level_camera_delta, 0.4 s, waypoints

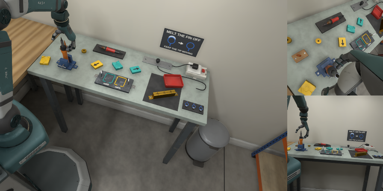R -335 704 834, -60 80 2, 80 60 -3, 67, tips 15 6 124, 23 88 125, 7 88 125. Base. Camera 860, 11 79 60, 99 -14 0

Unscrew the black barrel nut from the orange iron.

R503500507500608500499i500500500m500500500 B500500500
